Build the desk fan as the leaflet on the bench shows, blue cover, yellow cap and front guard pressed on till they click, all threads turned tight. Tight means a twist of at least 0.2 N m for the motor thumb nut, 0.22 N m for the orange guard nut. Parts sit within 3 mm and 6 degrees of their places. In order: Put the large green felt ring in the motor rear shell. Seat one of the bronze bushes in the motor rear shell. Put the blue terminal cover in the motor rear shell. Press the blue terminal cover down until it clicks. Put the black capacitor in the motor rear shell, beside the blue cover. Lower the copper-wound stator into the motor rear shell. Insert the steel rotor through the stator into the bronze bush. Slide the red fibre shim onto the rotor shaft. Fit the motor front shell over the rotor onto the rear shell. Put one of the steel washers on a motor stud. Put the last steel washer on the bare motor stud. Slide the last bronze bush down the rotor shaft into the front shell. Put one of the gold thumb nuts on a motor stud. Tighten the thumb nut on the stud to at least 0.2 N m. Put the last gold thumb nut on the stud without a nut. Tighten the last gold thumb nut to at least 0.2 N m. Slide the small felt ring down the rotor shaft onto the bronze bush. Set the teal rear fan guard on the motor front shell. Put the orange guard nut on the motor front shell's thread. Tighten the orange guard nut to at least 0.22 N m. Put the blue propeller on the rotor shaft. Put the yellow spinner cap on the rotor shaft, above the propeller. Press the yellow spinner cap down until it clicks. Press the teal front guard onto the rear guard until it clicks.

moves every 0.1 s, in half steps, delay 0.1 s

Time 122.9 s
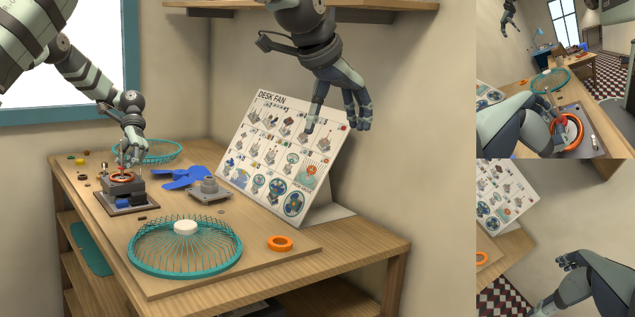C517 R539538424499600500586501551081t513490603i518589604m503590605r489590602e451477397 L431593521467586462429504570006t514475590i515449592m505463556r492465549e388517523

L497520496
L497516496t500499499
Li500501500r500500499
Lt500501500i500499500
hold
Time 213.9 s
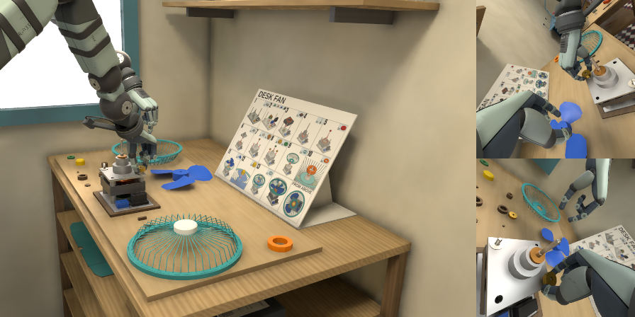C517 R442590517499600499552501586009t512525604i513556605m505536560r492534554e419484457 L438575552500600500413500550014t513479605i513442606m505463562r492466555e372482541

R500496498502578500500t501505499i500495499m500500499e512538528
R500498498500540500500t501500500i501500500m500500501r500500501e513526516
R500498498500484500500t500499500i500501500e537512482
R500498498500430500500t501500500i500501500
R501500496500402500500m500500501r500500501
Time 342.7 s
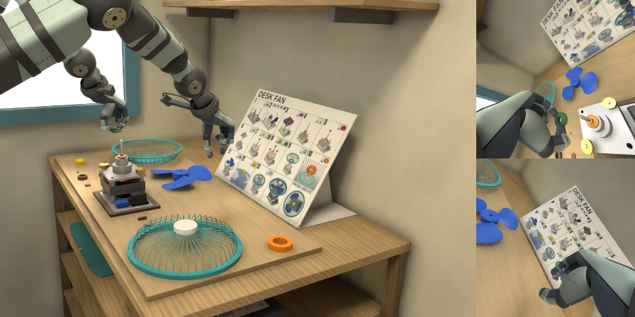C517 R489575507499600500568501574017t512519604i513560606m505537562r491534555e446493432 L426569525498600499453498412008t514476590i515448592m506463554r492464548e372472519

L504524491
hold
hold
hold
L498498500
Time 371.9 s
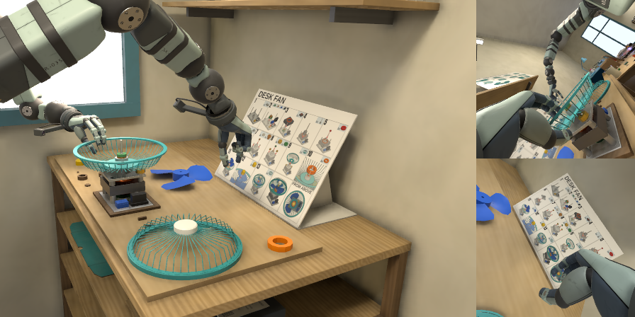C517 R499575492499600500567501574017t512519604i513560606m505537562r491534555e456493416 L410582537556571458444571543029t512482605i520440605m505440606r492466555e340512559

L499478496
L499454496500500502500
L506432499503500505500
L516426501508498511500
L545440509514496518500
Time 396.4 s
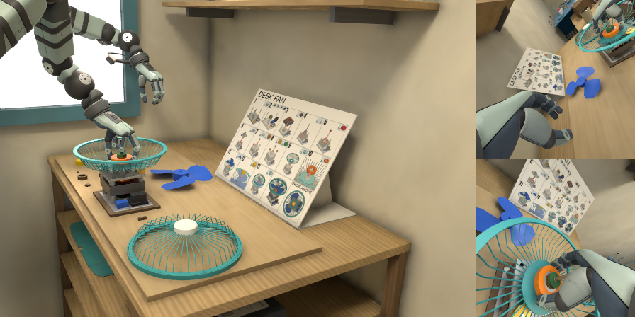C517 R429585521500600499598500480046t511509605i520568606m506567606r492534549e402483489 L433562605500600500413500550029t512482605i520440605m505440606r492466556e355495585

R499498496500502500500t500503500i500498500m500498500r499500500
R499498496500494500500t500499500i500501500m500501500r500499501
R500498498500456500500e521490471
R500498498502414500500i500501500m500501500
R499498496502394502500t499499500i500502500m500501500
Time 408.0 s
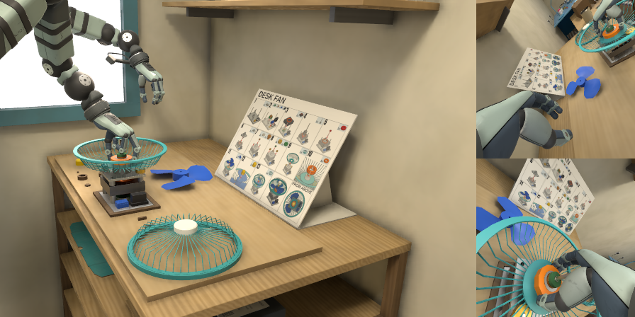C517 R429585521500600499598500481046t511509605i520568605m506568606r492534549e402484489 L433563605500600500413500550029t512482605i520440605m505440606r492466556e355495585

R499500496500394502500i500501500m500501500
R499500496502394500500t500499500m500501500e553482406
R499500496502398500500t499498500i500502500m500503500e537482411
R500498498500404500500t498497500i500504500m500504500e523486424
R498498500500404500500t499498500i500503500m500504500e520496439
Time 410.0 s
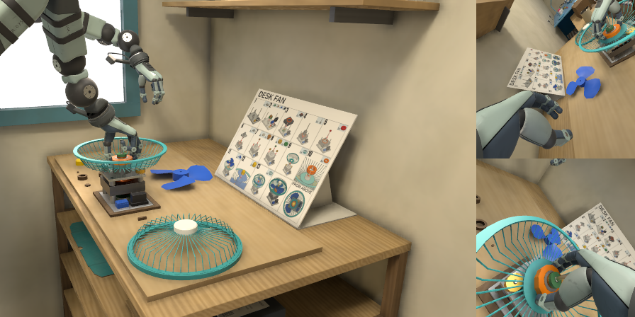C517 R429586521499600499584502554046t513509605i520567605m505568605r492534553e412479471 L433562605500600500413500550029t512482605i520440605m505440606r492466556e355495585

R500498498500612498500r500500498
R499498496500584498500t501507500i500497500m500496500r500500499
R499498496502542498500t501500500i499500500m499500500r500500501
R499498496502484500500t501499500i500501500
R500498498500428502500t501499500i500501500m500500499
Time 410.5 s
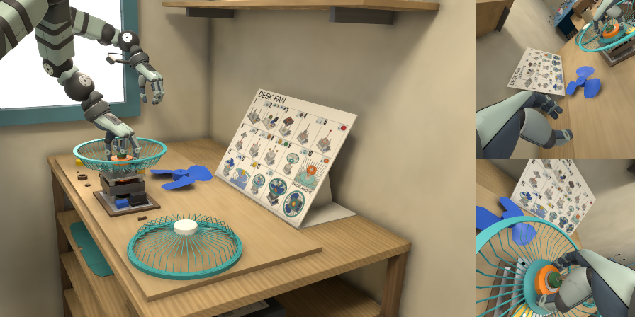C517 R429586521500600500598500480047t511509604i520567605m506569606r492534551e403484489 L433563605500600500413500550029t512482605i520440605m505440606r492466556e355495585

R500498498500398500500t500499500i500501500m500501500e548480425
R499500496500392500500t500498500i500501500m500502500e559486407
R501500496500396500500t500496500i500503500m500504500e544484405
R502498498500402500500e528484417
R500498498500404500500t500499500e522492434
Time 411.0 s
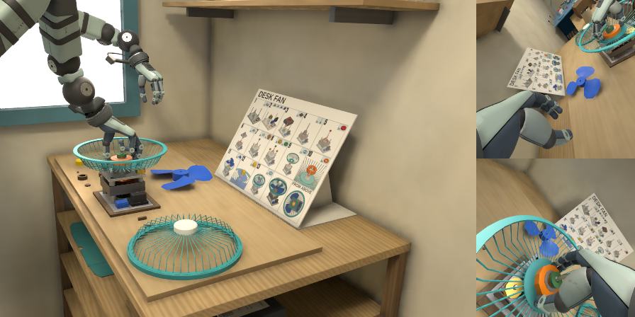C517 R429586521499600499581501558053t512506604i520570605m505571605r492534552e412479471 L433562605500600500413500550029t512482605i520440605m505440606r492466556e355495585

R498498498502402502500t500501500i500502500r500500501e527506444
R498498500502398502500r500500502
R500498498500394500500r500500502
R500500498500394500500t500502500i500499500m500499500r500500502
R498500498502428500500t500505500i500496500m500495500
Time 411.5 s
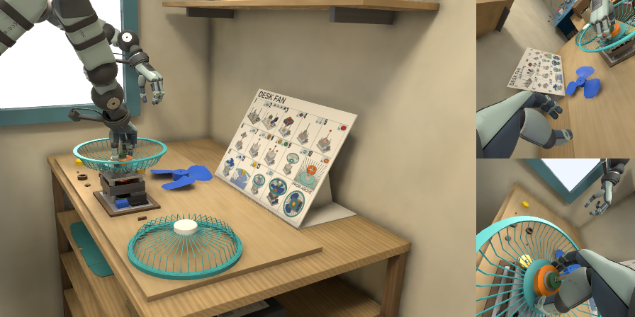C517 R429585521499600499505501600056t512505604i520573605m505573605r492534554e420481456 L433562605500600500413500550029t512482605i520440605m505440606r492466556e355495585

R498498498502474500500t500505500
R498498498500534500500t500501500i500496500m500495500
R498498498498584500500i500501500m500495500
R498498498500604500500m500495500
R498500498500606498500t500503500i500499500m500499500e461474549
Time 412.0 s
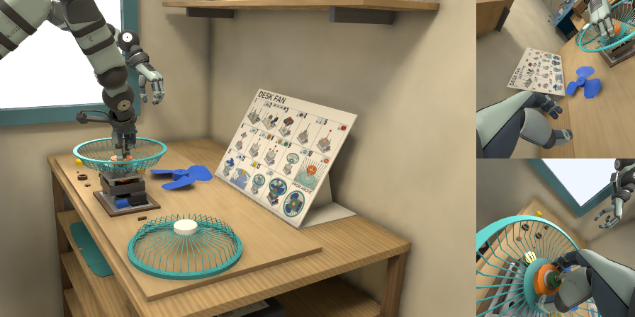C517 R429586521499600499502501600049t512507604i520570606m505568605r492534555e420481456 L433562605500600500413500550029t512482605i520440605m505440606r492466556e355495585

R500502498500600498500t501509500i500495500m500496499r500500499e470488555
R500500498500596500500t501514499i499493499m500493498r500500497e482504561
R500500498500596500500t501514499e486518572
R500500498500600500500t501515498i499494499m500491498e473522589
R500498498500606500500i500494500r500500498
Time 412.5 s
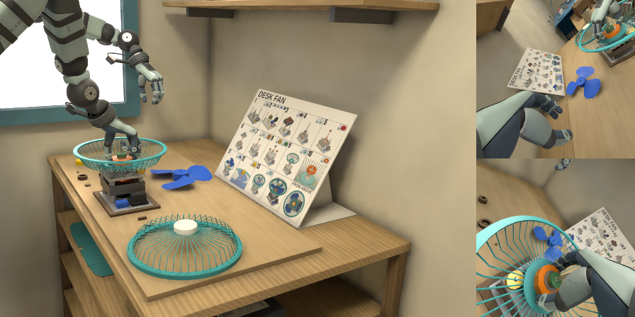C517 R429586521499600499580501560046t512509605i520567605m506568605r492534553e413479470 L433562605500600500413500550029t512482605i520440605m505440606r492466556e355495585

R500498498500612498500r500500498
R498498498500600498500r500500498
R498498498502560498500
Rt503514498r500500498
R499498496500504502500
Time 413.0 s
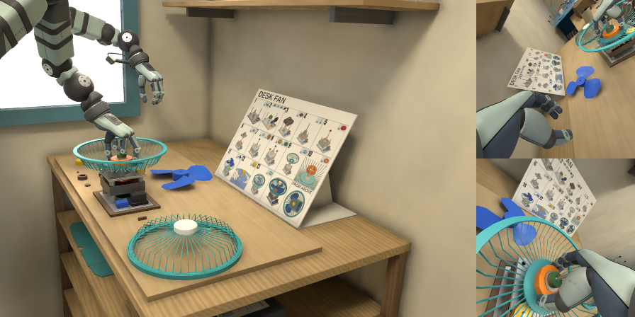C517 R429586521500600500598500481045t511510604i520567606m506568605r492534550e402484489 L433563605500600500413500550029t512482605i520440605m505440606r492466556e355495585

hold
Rt503514499r500501499
hold
Rt501508499i500496499m499494499
Rt500501500i500499500m500499500r500499500
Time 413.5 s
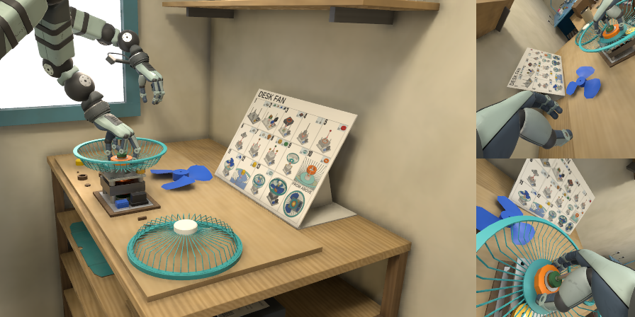C517 R429586521500600499598500480046t512510604i520567606m506568605r492535548e402484489 L433562605500600500413500550029t512482605i520440605m505440606r492466556e355495585

R500498498500484500500t500499500i500501500m500501500
R500498498500442500500e525488464
R500500498500406500500t500499500i500501500m500501500
R499500496500392500500i500501500m500502500
R499500496502394500500t499496500i500504500m500505500e548484405
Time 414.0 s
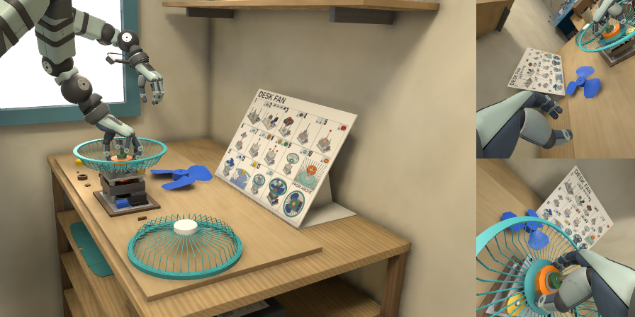C517 R429586521500600499596501527050t513507604i520569605m505569605r492534548e407481482 L433562605500600500413500550029t512482605i520440605m505440606r492466556e355495585

R499500496502400502500e531484412
R498500498500404502500t500498500m501504500e520488429
R498500500500402500500m501503500e524500444
R498498500500400500500
R498498500500396500500
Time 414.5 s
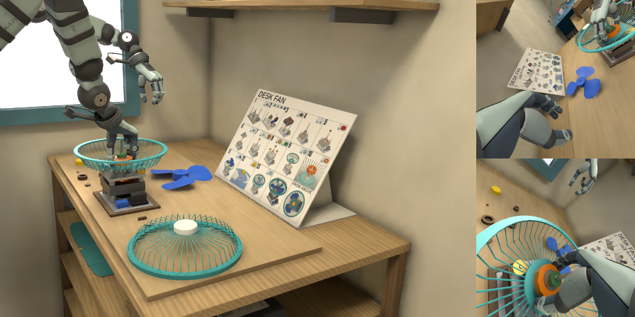C517 R429586521500600499538501592057t512504604i520573605m506574605r492534548e415477462 L433562605500600500413500550029t512482605i520440605m505440606r492466556e355495585

R498500498500392502500t500501500m499501500r500500502
R498500498502416502500t500504500i500496500m499496500r500500507
R498498498502458500500t500505500i500495500m499495500
R496498499500516500500t500505500m500495500
R496498499498572500500t500505500i499500500m500495500
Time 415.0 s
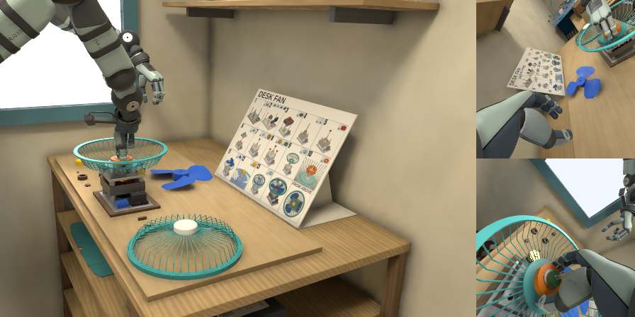C517 R429586521499600500474500597051t512507604i520570605m505571605r492534554e423484455 L433563605500600500413500550029t512482605i520440605m505440606r492466556e355495585

R498500498500600498500t501500500i500501500m500495500
R498500498500604498500m500495500
R500500500500602498500t501503500i500498500m500499500e464482556
R500502500500598500500t501509500i499495500m500497500r500500499e480502555
R499500496500596500500t501514499i499493500m500494499r500500497e488516564
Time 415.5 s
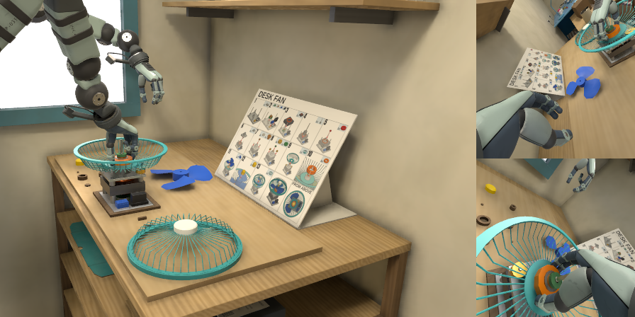C517 R429586521500600499558501582049t512508604i520570605m506568605r492534555e415478462 L433562605500600500413500550029t512482605i520440605m505440606r492466556e355495585

R501500496500598500500t502515499e480522584
R500500498500600500500t502515498i500494499m499491498
R500500498500606500500r500500498
R500500498500608498500r500500498e459530582
R499500496500576498500r500500498
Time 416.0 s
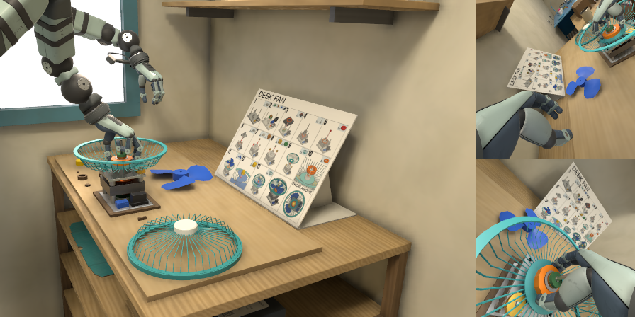C517 R429586521499600500600501505045t512510604i520567605m505568605r492534551e406481483 L433563605500600500413500550029t512482605i520440605m505440606r492466556e355495585

R499500496500534500500
Rr500500498
hold
hold
Rr500501499
hold
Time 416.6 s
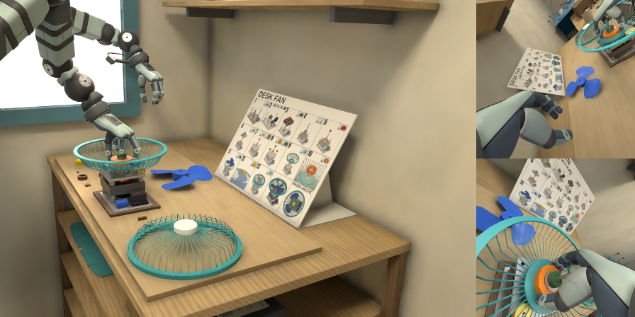C517 R429586521500600499598500480045t512510604i520567605m505568605r492534549e403484489 L433562605500600500413500550029t512482605i520440605m505440606r492466556e355495585

hold
R499500496r500501499
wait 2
R499500496500502500500t501509499i499497500m500495499
R499500496500496500500t500501500i500499500m500499500
R500502498500456500500t500499500i500501500m500501500
R500502498500412500500
R499502496500394502500t499500500i500501500m500501500
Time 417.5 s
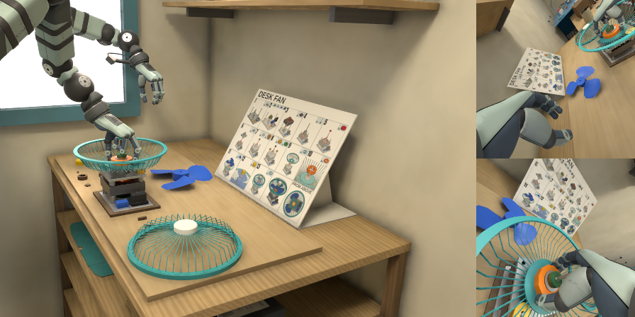C517 R430586521500600499600500492048t513508604i520568605m505568605r492536547e404483487 L433563605500600500413500550029t512482605i520440605m505440606r492466556e355495585

R499502496500396502500t499499500i500501500m500502500e555484407
R500502498502400500500t499497500i500503500m500505500e540484413
R500502498502402500500t499497500i501504500m500506500e525488423
R498502498500404502500e522496438
R498500500500400502500t499498500i501502500e534512444
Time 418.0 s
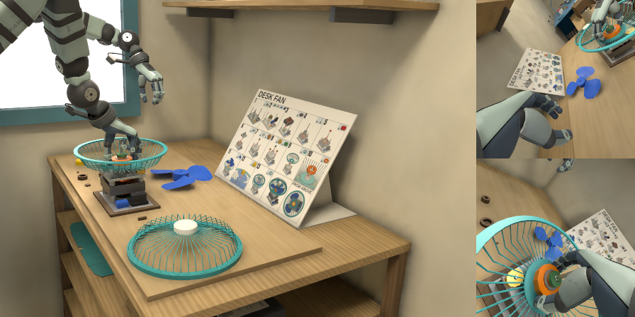C517 R429586521500600499567501575055t513505604i520572605m505572605r492536547e413478466 L433562605500600500413500550029t512482605i520440605m505440606r492466556e355495585

R498500500500396502500m500502501
R500502498502392500500t499500500
R499500496502402500500t500503500i499497500m501498501r500498508
R497500496500440500500t500505500i499494500m501495500
R498502498498492500500t501505500
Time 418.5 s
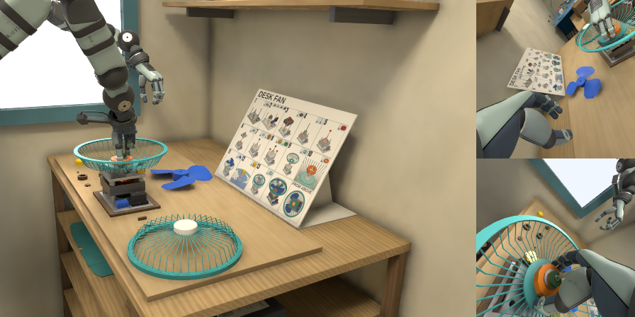C517 R429586521500600500482500598058t512504604i520574605m505575605r492535549e422483455 L433562605500600500413500550029t512482605i520440605m505440606r492466556e355495585

R496502499498552500500t500505500i500499500m500495500
R497502496500592500500t500505500m500495500
R499502496500606500500t500499500m500495500
R504502497500606500500t501499500e463480550
R502502498500602500500t501505500i500497500m499498500e476496554
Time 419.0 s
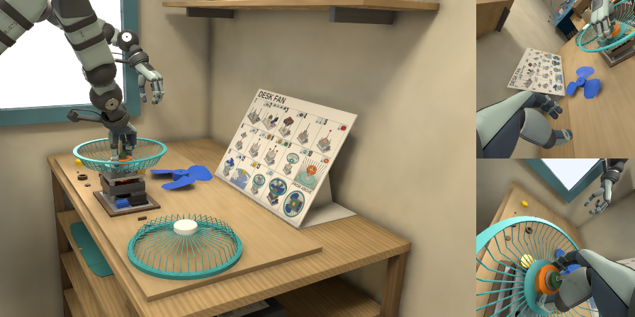C517 R429586521499600500526501597049t512509604i520571605m506570605r492534555e417479459 L433562604500600500413500550029t512482605i520440605m505440606r492466556e355495585

R501502496500598498500t501513499i500493500m499495500r500500498e484508562
R501502496500598498500t502520498i499490500m499492499e485520578
R501502496500600500500t502520497m499491498r500500497e468522594
R501502496500606500500t502520497i499491499m499489498
R501502496498612498500r500500498
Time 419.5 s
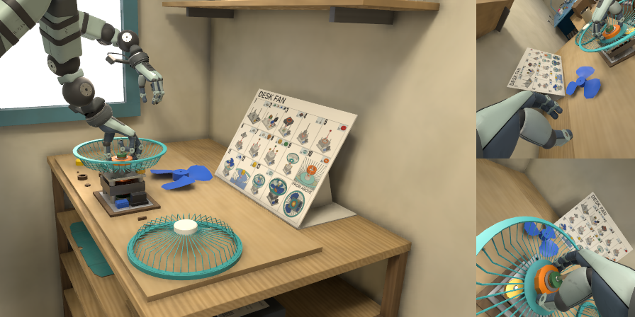C517 R429586521499600500591501541046t512510604i520567605m506569605r492534553e411480476 L433562605500600500413500550029t512482605i520440605m505440606r492466556e355495585

R499502496500594498500r500500498
R499502496500552498500r500500498
hold
Ri499492499r500500498
hold
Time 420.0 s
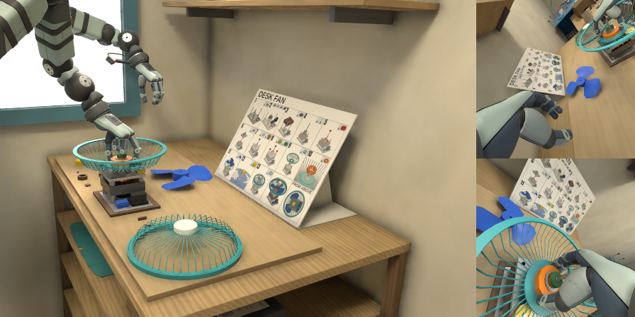C517 R429586521500600500598500481045t511510604i520567605m506569605r492534550e402484489 L433563605500600500413500550029t512482605i520440605m505440606r492466556e355495585

hold
R500500498500500500500t503520497r500501499
hold
hold
hold
R500498498500500500500r500501499
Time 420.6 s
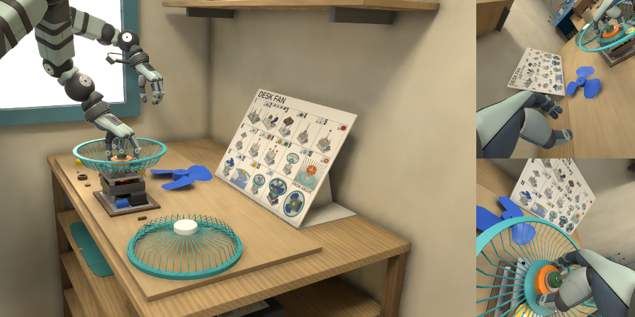C517 R429586521499600499598500481045t512510605i520567605m506569605r492535548e402484489 L433562605500600500413500550029t512482605i520440605m505440606r492466556e355495585

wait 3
R499500496502502500500t502515498i499494500m500492499
R499502496502496500500t501505500i500498500m500497500
R499502496500458500500t500499500i500501500m500501500
R502502498500414500500
R500502498500394500500t499500500i500501500m500501500
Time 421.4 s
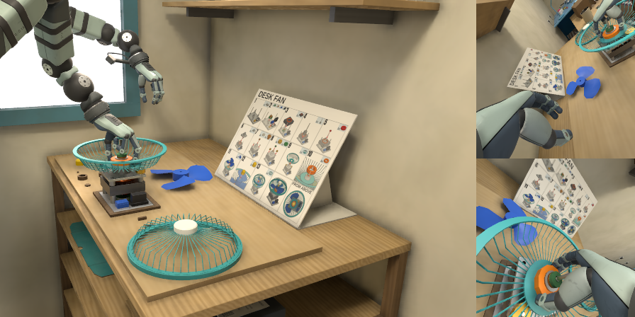C517 R429586521500600500600500492047t513509605i520568605m506569605r492536547e403483487 L433562605500600500413500550029t512482605i520440605m505440606r492466556e355495585

R499502496500394500500t499500500m500502500e555486409
R499502496500400500500t499498500i500502500m500504500e542486412
R499502496500404502500t498497500i500503500m500505500e528488425
R498502498500404502500t497498500i501503500m500505500e523496442
R498502500500398502500i501502500e534512446
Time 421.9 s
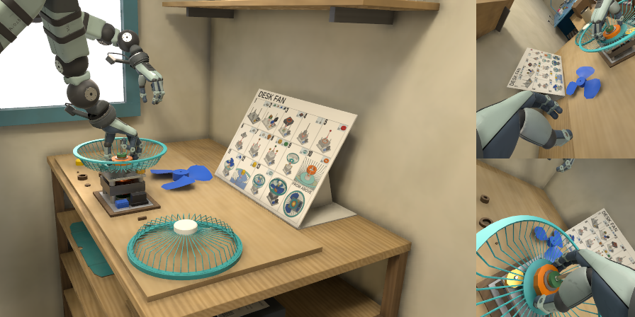C517 R429586521499600499567501574054t513505605i519571605m505572605r492536547e413477467 L433562605500600500413500550029t512482605i520440605m505440606r492466556e355495585

R496502501500394500500i501502500
R498502498502392500500t501501500m500500501r500498509
R499502496502402502500t502505500i500496500m500497500r500498508
R499502496500440502500t502512500i500492500m500493500r500500504
R497502496500490500500t501519498i499489499m500490499r500500498
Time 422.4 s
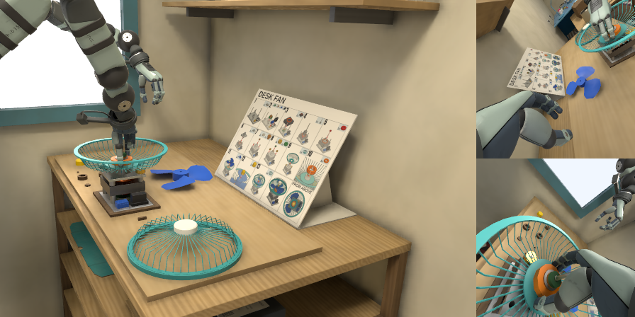C517 R429586521499600500482500598056t512505605i520573605m505574605r492534553e422483456 L433562605500600500413500550029t512482605i520440605m505440606r492466556e355495585

R496502499498550500500t501519498i499490499m500490499
R498502498498592500500t501518497i499488499m500490499r500500498
R500502498500606500500t504518497r500500498
R500502498500604500500r500500498e463480550
R498504498500600498500t504519497r500500498e474494554
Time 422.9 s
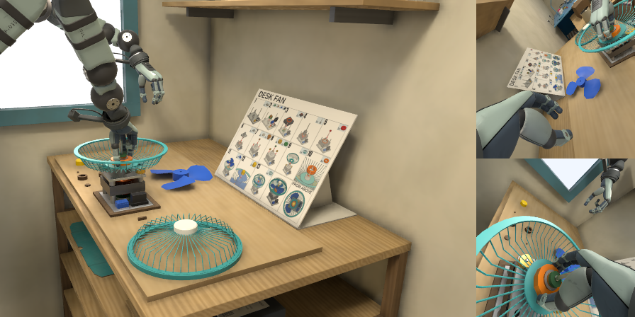C517 R429586521499600499526501597045t511510604i520567605m506569605r492534551e417479459 L433562604500600500413500550029t512482605i520440605m505440606r492466556e355495585

R498504498500596498500e482508563
R500502498500598500500t505519497r500501498e483520577
R500502498500602500500e467522592
R498502498500606500500
R498502498498610500500
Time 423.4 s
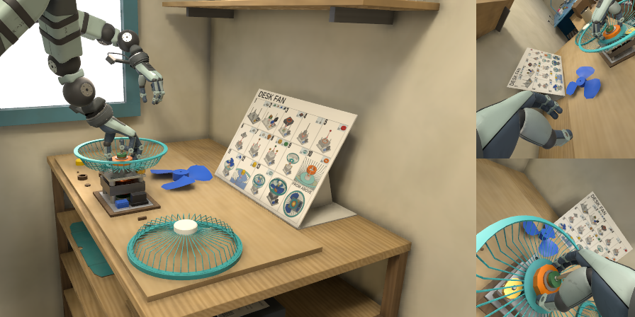C517 R430586521499600500591501540045t512509604i520566605m506567605r492535548e410480476 L433562605500600500413500550029t512482605i520440605m505440606r492466556e355495585

R498502500500592500500t505520497r499501499
R498502500500550498500
R498502498500518500500
hold
hold
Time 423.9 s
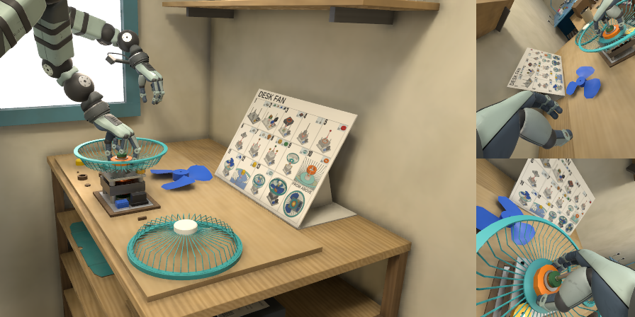C517 R430586521500600500598500480045t511510604i520567605m506568605r491536547e402484489 L433562605500600500413500550029t512482605i520440605m505440606r492466556e355495585

hold
R498500502t505518498i499491499m499493499
R498498502t502508500i500496500m500497500
R498498502502498502500t500499500i501500500m501500500
R498498502502490502500i500501500
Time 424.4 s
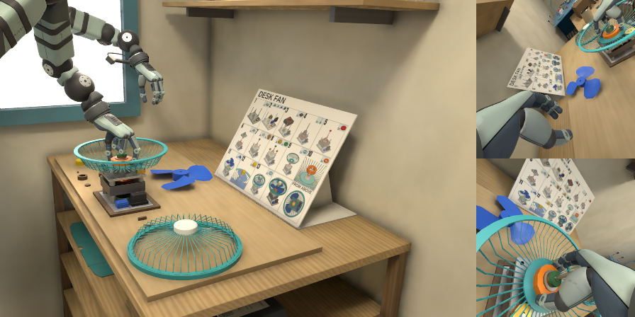C517 R429586521500600499598500480046t512509605i519567605m505568605r491536547e402484490 L433562605500600500413500550029t512482605i520440605m505440606r492466556e355495585

R498498502500454500500m500501500
R498498500500418500500t500499500i500501500m500501500e534482448
R497498496500402500500t500498500i500501500m500503500
R499500494502400502500t500494500i500506500m500506500r500499501
R501500496502402500500m500506500r500499504e552492404
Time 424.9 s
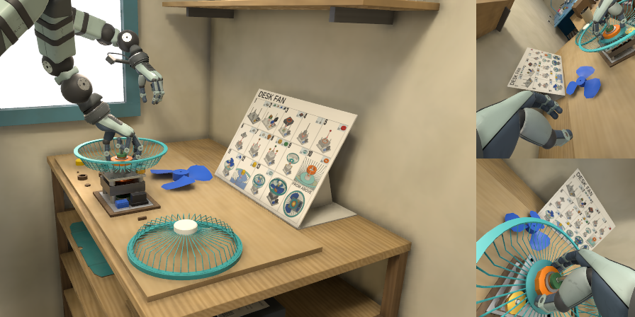C517 R429586522499600499596501529051t512506605i520569605m506570605r491536547e408480480 L433562605500600500413500550029t512482605i520440605m505440606r492466556e355495585

R502500498500406500500t500498500m500505500r500500505e527490421
R498498500500404500500m500505500r501499505e518494437
R496498501500402500500m500503500r501499504
R498498500502398500500m500501500r500499503
R500500500500396502500m500498500r500500502
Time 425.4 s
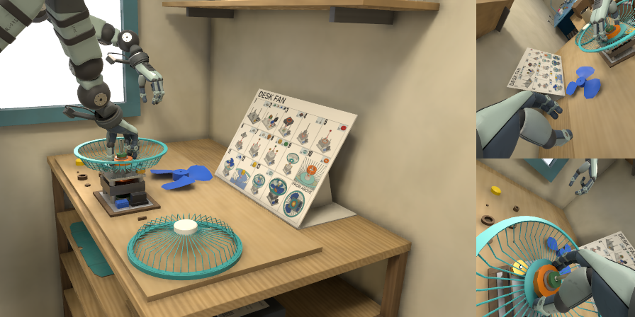C517 R429586521499600499538501592061t512503605i520575605m505577605r492534553e417479459 L433562605500600500413500550029t512482605i520440605m505440606r492466556e355495585

R502498498502420500500
R498498498502460500500m500498500r500500501
hold
hold
hold
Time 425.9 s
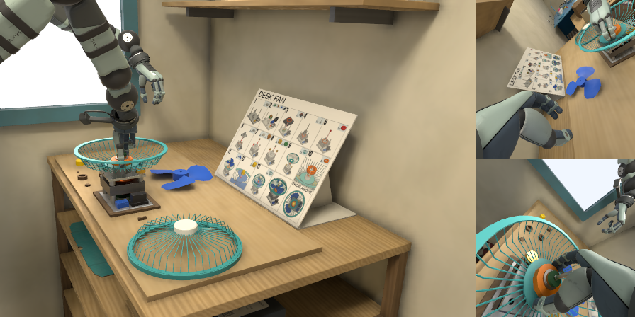C517 R429586521499600500484500599060t512503605i520575605m505575605r492534555e424484452 L433562605500600500413500550029t512482605i520440605m505440606r492466556e355495585

hold
R500498498
Rt500501500i500499500m500498500
Rt500505500i500495500m500495500
Rm500495500
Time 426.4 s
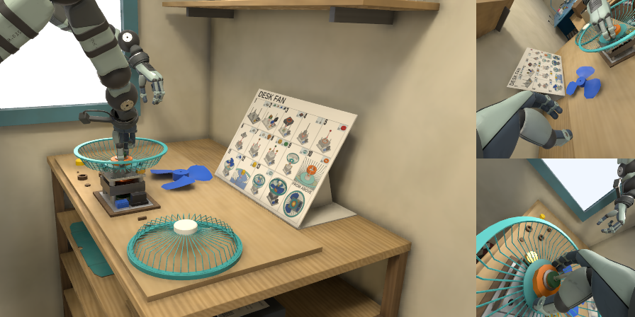C517 R429585521499600500485500599058t512504605i520574605m505574605r492534555e424484452 L433562605500600500413500550029t512482605i520440605m505440606r492466556e355495585

Rt500504500i500496500m500495500
Rt500499500i500495500m500495500
Rm500495500
Ri500501500m500495500
Rt501507500i500498500m500498500
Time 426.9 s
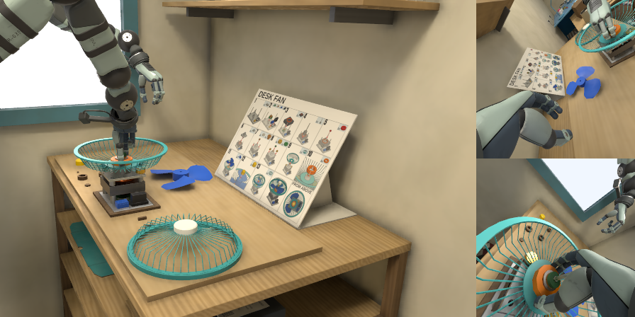C517 R429585522499600500485500599050t512505605i520569606m505567605r492534555e424484452 L433562605500600500413500550029t512482605i520440605m505440606r492466556e355495585

Rt501518498i499492499m500494498r500500498
Rt502528495i499487498m500488496
Rt502529495i499486498m500486496r500500497
Rt501529494i499484498m500484496
Rr500500498
Ri498484497r500500498
Rt501530493i498485497r500500498
R500498498500504500500
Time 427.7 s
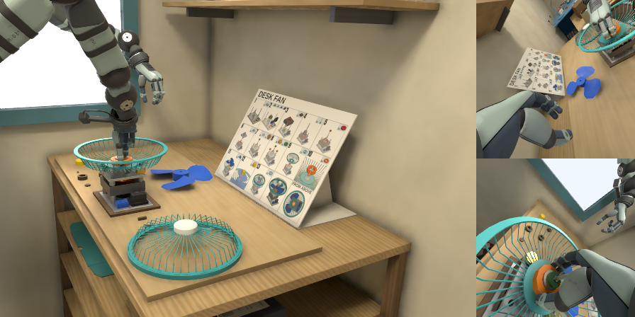C517 R429585521499600500485500599045t513509605i521567605m506566605r492534551e424484452 L433562605500600500413500550029t512482605i520440605m505440606r492466556e355495585

R500498498500516500500r500500498
R500498498500530498500
R500498498500538498500
R500498498500540500500r500501498
R500498498500540500500
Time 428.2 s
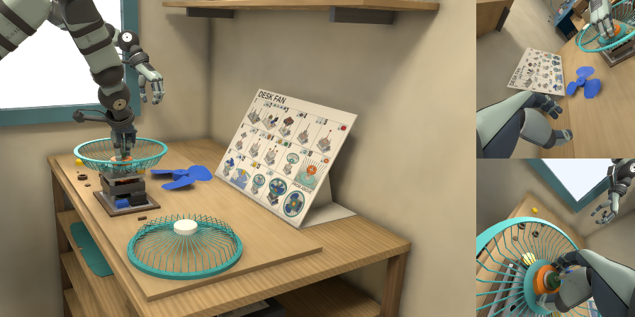C517 R429585521499600500503500600045t512509605i521567605m506566605r492534549e422482453 L433562605500600500413500550029t512482605i520440605m505440606r492466556e355495585

R500498498500540500500
R500498498500540500500t505530493r500501499
R500498498500540500500
R501498496500540500500t508530493r500501500
R501498496500540500500
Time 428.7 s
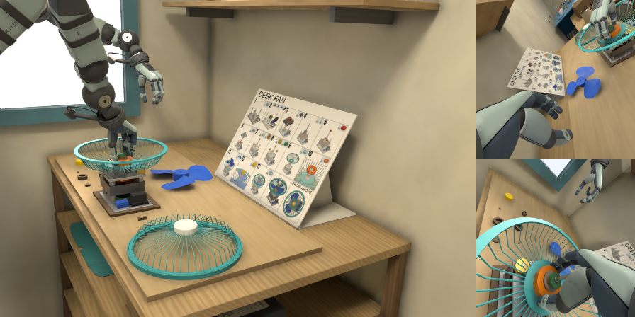C517 R429585521499600500538501592045t508509604i522566605m506566605r492536547e417479458 L433562605500600500413500550029t512482605i520440605m505440606r492466556e355495585

R501498496500532498500t510529493m498483495
R499498496500490500500
R501500496t511529494
hold
hold
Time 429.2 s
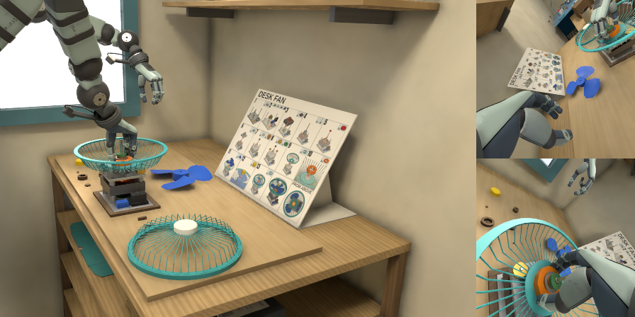C517 R429585522498600500546501589044t511509604i521566605m506566605r492536547e416478461 L433563605500600500413500550029t512482605i520440605m505440606r492466556e355495585

hold
R498498498500500500500
hold
hold
hold
